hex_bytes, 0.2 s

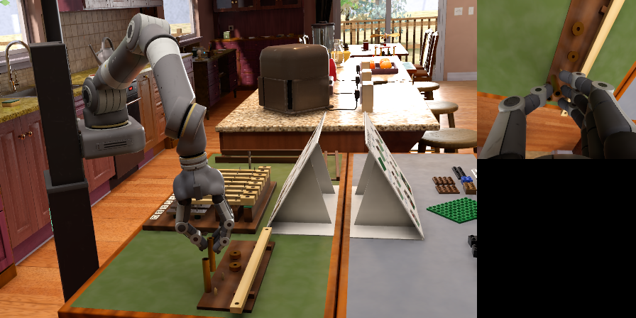R -94 508 1131, 11 99 1, 99 -11 6, 12, tips 0 -18 176, 30 13 178, 0 17 179, -30 14 178. Base. Camera 627, -2 27 96, 100 6 0

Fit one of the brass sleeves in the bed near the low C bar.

8007FF7F6800800800FFF8008008008007F07FF8007F27F88007F27FF800800800
